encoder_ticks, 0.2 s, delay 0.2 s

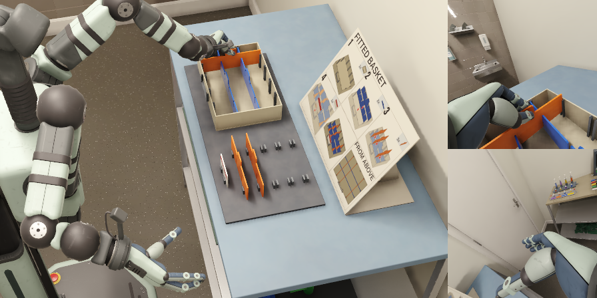R joints 164 -7 -106 137 -81 -7 62, 316 -453 365, 92 30 -26, 20 -92 -34, 81, tips 13 -10 103, 18 89 104, 3 90 105, -11 90 102. L joints 128 10 6 93 42 15 72, 634 380 96, 60 2 -80, -17 -97 -16, 0, tips 13 -31 105, 18 -44 106, 3 -44 104, -11 -39 103. Torso joints 700. Base. Camera 226 -1112 1432, 16 63 -76, 96 -27 -2
3915,1964,841,3609,1130,1971,2754,81,13,-10,103,18,89,104,3,90,105,-11,90,102,3505,2162,2113,3101,2528,2218,2870,0,13,-31,105,18,-44,106,3,-44,104,-11,-39,103,700,0,0,2048

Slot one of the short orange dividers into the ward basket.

3915,1964,841,3609,1130,1971,2753,81,13,-10,103,18,89,104,3,90,105,-11,90,102,3476,2164,2113,3088,2523,2227,2876,0,13,-34,104,18,-42,105,3,-44,104,-10,-37,102,700,0,0,2048
